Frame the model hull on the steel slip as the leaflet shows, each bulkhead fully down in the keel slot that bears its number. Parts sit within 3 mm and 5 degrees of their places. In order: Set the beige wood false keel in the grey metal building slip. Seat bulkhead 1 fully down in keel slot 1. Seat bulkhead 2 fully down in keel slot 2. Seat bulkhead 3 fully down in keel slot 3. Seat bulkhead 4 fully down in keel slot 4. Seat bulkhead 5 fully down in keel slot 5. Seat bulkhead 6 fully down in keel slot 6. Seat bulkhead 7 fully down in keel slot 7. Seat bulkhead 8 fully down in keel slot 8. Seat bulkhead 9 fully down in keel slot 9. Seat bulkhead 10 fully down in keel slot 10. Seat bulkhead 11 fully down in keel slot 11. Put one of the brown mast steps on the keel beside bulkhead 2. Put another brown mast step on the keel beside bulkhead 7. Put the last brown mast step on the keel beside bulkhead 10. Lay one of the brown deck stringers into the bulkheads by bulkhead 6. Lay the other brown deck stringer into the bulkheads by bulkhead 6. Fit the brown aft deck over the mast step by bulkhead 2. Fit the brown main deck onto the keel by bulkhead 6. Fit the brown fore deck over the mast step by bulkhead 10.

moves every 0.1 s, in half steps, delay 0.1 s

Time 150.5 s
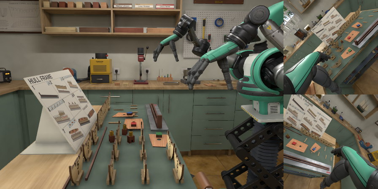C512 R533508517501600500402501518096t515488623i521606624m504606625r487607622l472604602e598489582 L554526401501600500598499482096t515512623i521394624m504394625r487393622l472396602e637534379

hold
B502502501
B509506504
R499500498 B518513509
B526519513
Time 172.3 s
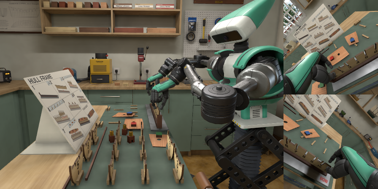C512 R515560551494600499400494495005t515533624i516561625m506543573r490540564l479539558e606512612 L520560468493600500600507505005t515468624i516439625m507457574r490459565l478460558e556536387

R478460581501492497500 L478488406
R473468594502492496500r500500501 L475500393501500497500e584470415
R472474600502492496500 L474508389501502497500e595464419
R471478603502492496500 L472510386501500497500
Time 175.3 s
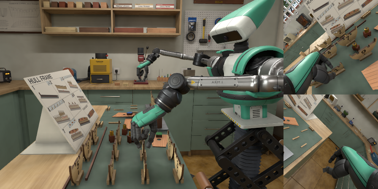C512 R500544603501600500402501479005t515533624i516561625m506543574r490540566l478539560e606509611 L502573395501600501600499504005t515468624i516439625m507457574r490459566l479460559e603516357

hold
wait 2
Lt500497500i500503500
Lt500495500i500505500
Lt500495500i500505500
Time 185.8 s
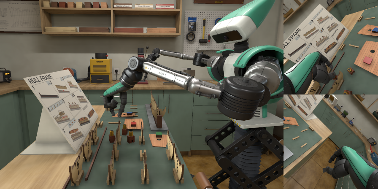C512 R500544603501600500402500479005t515533624i516561625m506543574r490540566l478539560e606509611 L473559433500600501593501464004t515467624i516439626m506457574r490459566l479461559e563530377

L444508461498460501500
L444510461499460498500
L451512464499464498500
L458516471500470500500
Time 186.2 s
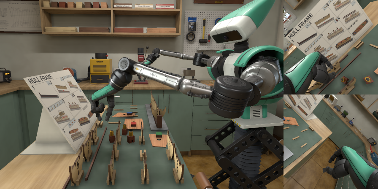C512 R500544603501600500402500479005t515533624i516561625m506543574r490540566l478539560e606509611 L463561427500600501599500488004t515467624i516439626m506457574r490459566l479461559e559530381

L471518479498478501500
L485516489498488501500
L495510496
hold
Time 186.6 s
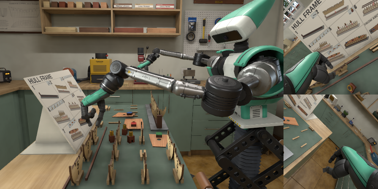C512 R500544603501600500402501479005t515533624i516561625m506543574r490540566l478539560e606509611 L456564422501600501600499504004t515467624i516439626m506457574r490459566l479461559e556530385

L500502500
hold
hold
hold
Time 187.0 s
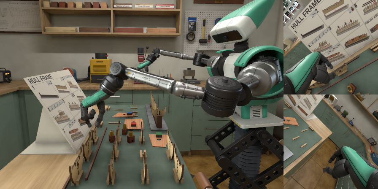C512 R500544603501600500402501479005t515533624i516561625m506543574r490540566l478539560e606509611 L456565422500600501600500504004t515467624i516439626m506457574r490459566l479461559e556531385

L500502500
L501506502
L501514502
L501520502
L500522500e501498497
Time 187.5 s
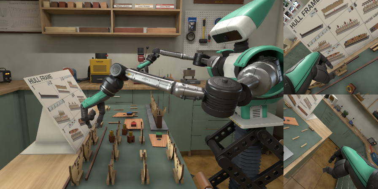C512 R500544603501600500402501479005t515533624i516561625m506543574r490540566l478539560e606509611 L456567422500600501600500504004t515467624i516439626m506457574r490459566l479461559e556531385

L500522500e501498497
L500516500e500502500
L500514500
hold
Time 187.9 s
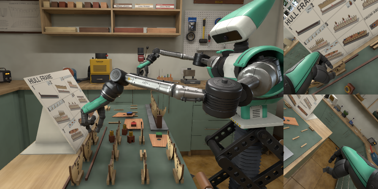C512 R500544603501600500402501479005t515533624i516561625m506543574r490540566l478539560e606509611 L456571422501600500600499504004t515467624i516439626m506457574r490459566l479461559e557532385

hold
hold
Lt500498500i500504499
Lt500496500i501507500
Lt500496500
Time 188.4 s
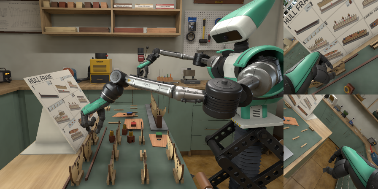C512 R500544603501600500402501479005t515533624i516561625m506543574r490540566l478539560e606509611 L456572422500600501600500504003t515466624i516440626m506457574r490459566l479461559e557532385

Lt500496500i501506500
Lt500496500i501505499
L500494500t500497499
L501488502t501493497i501509496m500500498r500500499l500499499
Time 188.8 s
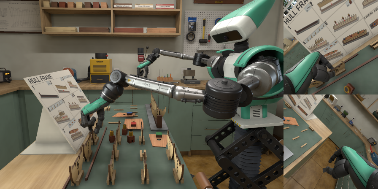C512 R500544603501600500402501479005t515533624i516561625m506543574r490540566l478539560e606509611 L456572422500600501600500504000t515463625i517446626m506457574r490459566l479461559e557532385

L502474503t501488495i502513494m501500497r500500497l500500497
L506462505500504500500t501487495i502513495m501500497
L516452513500510500500m500500497r500500497l501500497
L529450524500520500500m500500497r500500497
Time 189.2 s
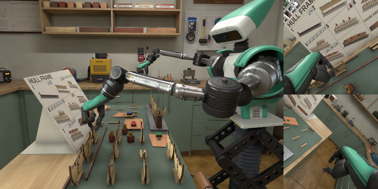C512 R500544603501600500402501479005t515533624i516561625m506543574r490540566l478539560e606509611 L457566423500600501600500502000t515462624i517447625m507457571r490460563l479461556e557530384

L543452534500528500500t502489496m500500497l501499498
L550454541501536502500m500500497r500500497l500500498
L556458546501540502500
L557462548501540502500m500500497r499499497l500500498
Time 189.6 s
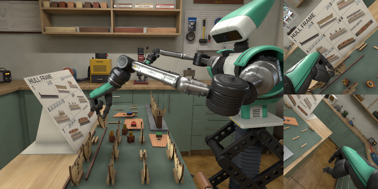C512 R500544603501600500402501479005t515533624i516561625m506543574r490540566l478539560e606509611 L464558429500600501599500486000t514462624i516447626m506457567r491460560l479460554e559529381

L557468548500540500500
L557472548502540499500
L556480546502542499500m500499498r500499499l500499499
L555484547503542501500
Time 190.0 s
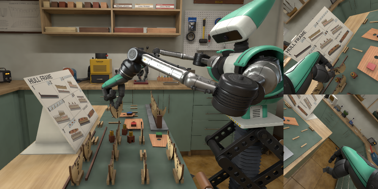C512 R500544603501600500402501479005t515533624i516561625m506543574r490540566l478539560e606509611 L475551438499600501591502459000t514462624i516447626m506456565r490459557l479460552e562528378

L555486547503540501500e509494489
L556486549503540501500t503488496r500499499l500499499e505494494
L556488546502540499500
L556486549502540499500
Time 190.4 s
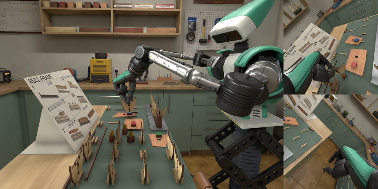C512 R500544603501600500402501479005t515533624i516561625m506543574r490540566l478539560e606509611 L488548449498600503574503433000t515462624i516447626m506455563r490458556l478459551e564527376

L555488547502540499500
L555486547503540501500
L555488547503540501500
L555490547502540499500
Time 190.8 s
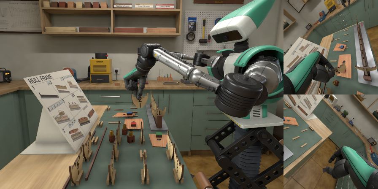C512 R500544603501600500402501479005t515533624i516561625m506543574r490540566l478539560e606509611 L499545458499600504553504415000t515462624i516447626m506455563r490457556l478459551e563528377

L555492547502540499500
L555494547502540499500
L554500546502540499500
L550506543502536499500
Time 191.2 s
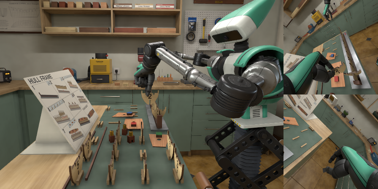C512 R500544603501600500402501479005t515533624i516561625m506543574r490540566l478539560e606509611 L508544466500600505531505405000t515462624i516447626m506455563r490457556l478459551e561529379

L538512534502528499500
L526516523502520499500
L515514511
L506512505500504500500
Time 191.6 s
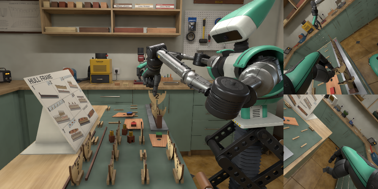C512 R500544603501600500402501479005t515533624i516561625m506543574r490540566l478539560e606509611 L517546474501600506510506401000t515462624i516447626m506455563r490457556l478459551e559532383

hold
L500502500
hold
hold
hold
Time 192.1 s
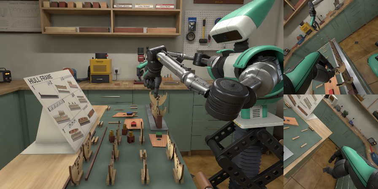C512 R500544603501600500402501479005t515533624i516561625m506543574r490540566l478539560e606509611 L517548474501600506509506401000t515462624i516447626m506455563r490457556l478459551e559532383

L500502500503496498500
L498506501505492497500
L498514501505492497500
L500518500503494498500e508500490
L500524500
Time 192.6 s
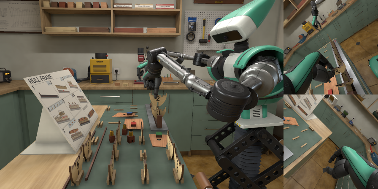C512 R500544603501600500402501479005t515533624i516561625m506543574r490540566l478539560e606509611 L517549474503600508513508401000t515462624i516447626m506455563r490457556l478459551e560533382

L499526498
L500524500
L500518500
L500514500
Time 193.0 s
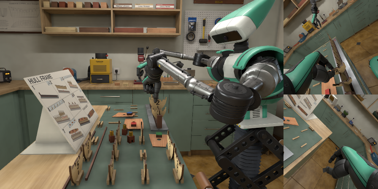C512 R500544603501600500402501479005t515533624i516561625m506543574r490540566l478539560e606509611 L517554474503600509514509401000t515462624i516447626m506455563r490457556l478459551e561534380

L500514500
L502518499
L502524499
L502528499
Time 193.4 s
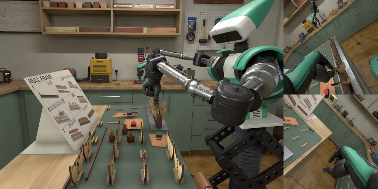C512 R500544603501600500402501479005t515533624i516561625m506543574r490540566l478539560e606509611 L517558474503600509514509401000t515462624i516447626m506455563r490457556l478459551e562536380

L500528500
L500522500
L500512500
L500504500
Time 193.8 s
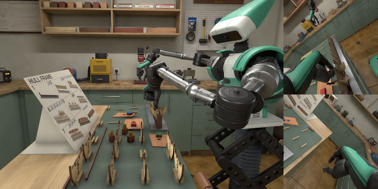C512 R500544603501600500402501479005t515533624i516561625m506543574r490540566l478539560e606509611 L517563474503600509514509401000t515462624i516447626m506455563r490457556l478459551e563537380

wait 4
Lt502494498i501506498
Lt501500500i500501500
Lt500501500i500499500
Lt500502500i500499500
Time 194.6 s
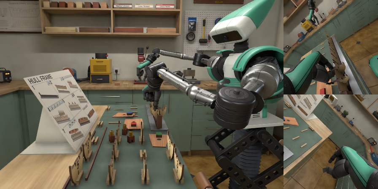C512 R500544603501600500402501479005t515533624i516561625m506543574r490540566l478539560e606509611 L517563474503600509514509401000t515463624i516446626m506455563r490457556l478459551e563537380

Lt500502500i500498500
Lt500502500i499497500
Lt500503500i499496500
Lt500502500i499495499m500500503r500500503l500501503
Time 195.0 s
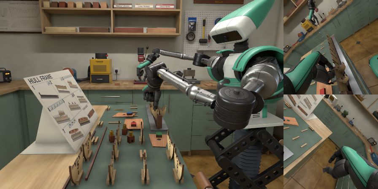C512 R500544603501600500402501479005t515533624i516561625m506543574r490540566l478539560e606509611 L517563474503600509514509401000t515465624i516444626m506455563r490457556l478459551e563537380

Lm500501504r500501504
Li500497500m500501508r500502507l501502506
L502494499l501501503
L502486499m500499504r500500503
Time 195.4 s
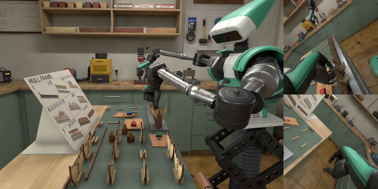C512 R500544603501600500402501479005t515533624i516561625m506543574r490540566l478539560e606509611 L517563474503600509514509401004t515467624i516440625m507457568r490459561l478460554e563537380

L500472490498496501500m500500502r500500502l500500502
L501462477498490501500m500500502r500500502l500501502
L504458453498482501500l500500502
L508468431500472500500m500500502r500500502l500500502
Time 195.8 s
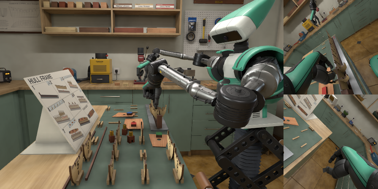C512 R500544603501600500402501479005t515533624i516561625m506543574r490540566l478539560e606509611 L517558472503600509517508402004t515467624i516439626m507457573r490459565l478461558e564535378

L510480413499466498500
L510492405497462499500
L509498401497462499500
L509506401497462499500
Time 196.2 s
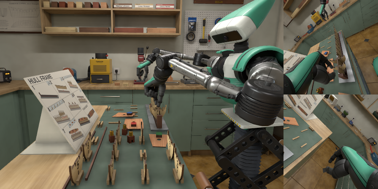C512 R500544603501600500402500479005t515533624i516561625m506543574r490540566l478539560e606509611 L519554457501600508538507408004t515467624i516439626m507457574r490459566l478461560e576530367

L509508401497462499500
L508508402497462499500
L508506402497462499500
L509508401497462499500
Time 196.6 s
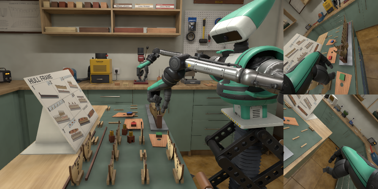C512 R500544603501600500402500479005t515533624i516561625m506543574r490540566l478539560e606509611 L520555437499600506561506421004t515467624i516439626m507457574r490459566l478461560e596519358

L509508401497460499500
L509508401497460499500e577454502
L508508402498462497500e569460505
L508508402499462498500e563464510
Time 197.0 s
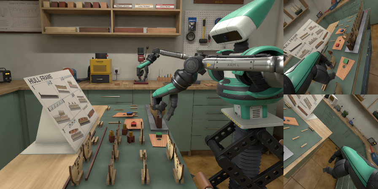C512 R500544603501600500402500479005t515533624i516561625m506543574r490540566l478539560e606509611 L522557418498600504580504440004t515467624i516439626m507457574r490459566l478461560e614507357

L509510401498462497500
L508506399497462499500
L508508399496462498500
L509508401496460498500
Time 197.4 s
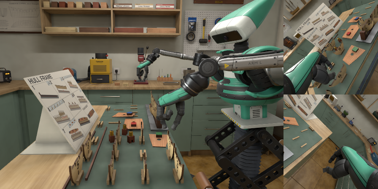C512 R500544603501600500402501479005t515533624i516561625m506543574r490540566l478539560e606509611 L523559398499600503593502463004t515467624i516439626m507457574r490459566l478461560e625500359

L510508403498460497500
L509508404499462498500
L507512412499466498500
L506516428499472498500
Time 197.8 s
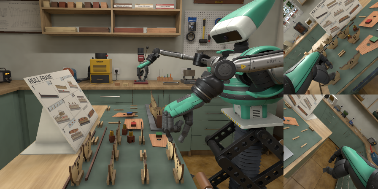C512 R500544603501600500402500479005t515533624i516561625m506543574r490540566l478539560e606509611 L525561376500600501600500492004t515467624i516439626m507457574r490459566l478461560e632495362

L505518451499480498500
L502516472497490499500
L500510490
L501504497
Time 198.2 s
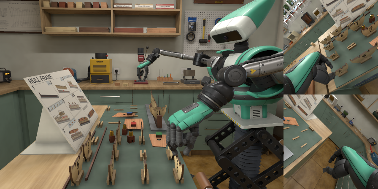C512 R500544603501600500402501479005t515533624i516561625m506543574r490540566l478539560e606509611 L526564368501600501600499504004t515467624i516439626m507457574r490459566l478461560e632494363

hold
hold
L500500500
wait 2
L500502500
L499506503
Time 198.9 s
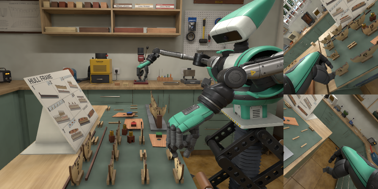C512 R500544603501600500402501479005t515533624i516561625m506543574r490540566l478539560e606509611 L526565367500600500600500504004t515467624i516439626m507457574r490459566l478461560e632494363

L499514503
L499520503
L499524503
L500522500
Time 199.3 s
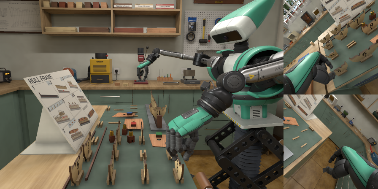C512 R500544603501600500402501479005t515533624i516561625m506543574r490540566l478539560e606509611 L526568368501600500600499504004t515467624i516439626m507457574r490459566l478461560e631494362

L500518500
L500512500
hold
L500502500
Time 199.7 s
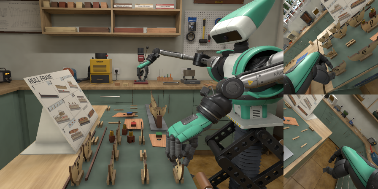C512 R500544603501600500402501479005t515533624i516561625m506543574r490540566l478539560e606509611 L526571368500600500600500504004t515467624i516439626m507457574r490459566l478461560e630494362

L500500500
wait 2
Lt500497501i500505500
hold
Lt500496500i500506500
Lt501494500i501506500
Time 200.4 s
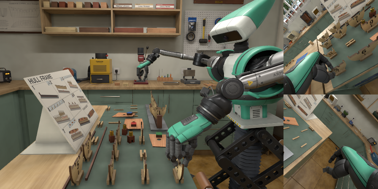C512 R500544603501600500402501479005t515533624i516561625m506543574r490540566l478539560e606509611 L526571368500600500600500504001t515465625i516442626m507457574r490459566l478461560e630495362

Li501506500
Lt500499499i500503499
Lt500495497i501508497m500500499r500500499l501500499
Lt501488495i502510496m500500497r500500497l501500497
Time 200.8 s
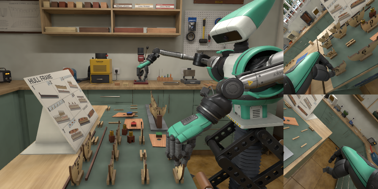C512 R500544603501600500402500479005t515533624i516561625m506543574r490540566l478539560e606509611 L526571368500600500600500504000t515464625i516447626m507457574r490459566l478461560e630494362

Lt502483494i502510495
Li502509496m500500497r500500497l501500497
L501496502t502485495m500500497r500500497
L500492500t501488496i502513495m500500497r500500497l501499498
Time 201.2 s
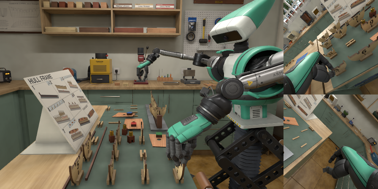C512 R500544603501600500402501479005t515533624i516561625m506543574r490540566l478539560e606509611 L526571368500600500600500504000t515462624i517447626m507456571r490459563l479461556e630495362

L501480502m500500497r500500497l500500498
L501464504
L500446514502506499500m500500497r500500497l500500498
L499428530502512499500
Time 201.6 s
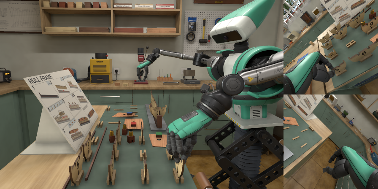C512 R500544603501600500402501479005t515533624i516561625m506543574r490540566l478539560e606509611 L526568368500600500600500504000t515462624i517447626m507456568r490460560l479461554e631494362

L497424551500520500500m500500497r499499498
L495432574501526502500l500499499
L493450592501534502500
L493468602501538502500t502488496m500499499r500499499l500499499
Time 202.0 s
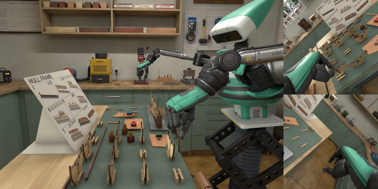C512 R500544603501600500402500479005t515533624i516561625m506543574r490540566l478539560e606509611 L525554377500600500600500492000t515461624i517447626m507456564r490459558l479460552e632494363

L492484608501540502500
L490490609503540501500
L490492609503542501500m500499499r500499499l500499499
L490492609503542501500
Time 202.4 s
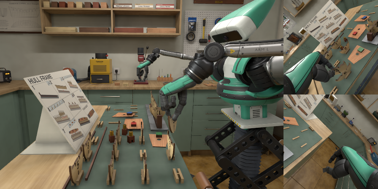C512 R500544603501600500402501479005t515533624i516561625m506543574r490540566l478539560e606509611 L524549398499600501594501466000t515461624i517447626m507455563r490458557l478459551e626498360

L492492608503542501500
L492492608503540501500
L490492609502540503500
L492492611504540502500
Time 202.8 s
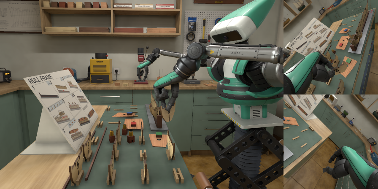C512 R500544603501600500402501479005t515533624i516561625m506543574r490540566l478539560e606509611 L522548420500600502580502440000t515461624i517447626m507455562r490457556l478458550e611507357

L492492611503542501500e387576520
L490492609503542501500
L490492609503542501500
L490494609503540501500
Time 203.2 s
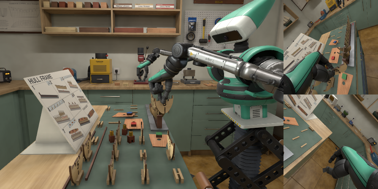C512 R500544603500600500402500479005t515533624i516561625m506543574r490540566l478539560e606509611 L520546441499600504560504420000t515461624i517447626m507455562r490457556l478458550e589522360

L492492611503540501500
L492492611501540502500
L492494608503540501500t503488496
L491496603503538501500
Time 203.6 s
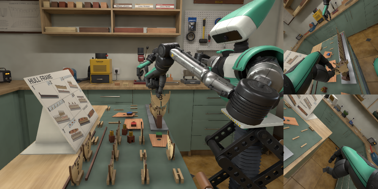C512 R500544603501600500402501479005t515533624i516561625m506543574r490540566l478539560e606509611 L519545463501600506536505407000t515461624i517447626m507455562r490457556l478458550e568532374

L493502588503532501500e440506571
L495508567501524502500
L497512541501516502500
L500510517
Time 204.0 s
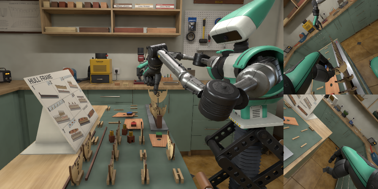C512 R500544603501600500402501479005t515533624i516561625m506543574r490540566l478539560e606509611 L517545481502600506514506401000t515461624i517447626m507455562r490457556l478458550e555534388

L499508503
hold
hold
hold
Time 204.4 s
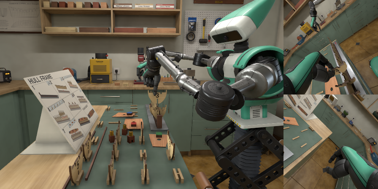C512 R500544603501600500402501479005t515533624i516561625m506543574r490540566l478539560e606509611 L517547483502600507510506401000t515461624i517447626m507455562r490457556l478458550e554535390

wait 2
L502502499501498502500
L500506500502494503500
L500514500503494505500
L500520500503494505500
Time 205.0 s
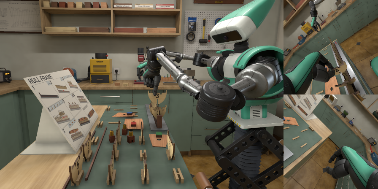C512 R500544603501600500402501479005t515533624i516561625m506543574r490540566l478539560e606509611 L517547483501600507512507401000t515461624i517447626m507455562r490457556l478458550e554535389

L500526500
L500528500
L500528500
L502522499
